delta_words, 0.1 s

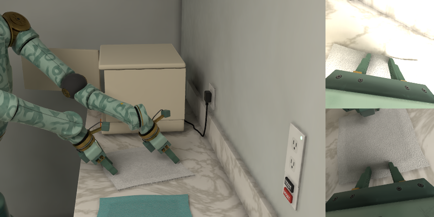R -168 668 1259, 56 79 23, 38 0 -93, 50. L 36 668 1340, 57 79 24, 38 1 -92, 50. Camera 1549, 0 34 94, 100 -1 0

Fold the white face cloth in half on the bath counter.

R right 1 down 4 tipaway 0 close 10 L right 1 down 3 away 1 tipleft 1 close 10
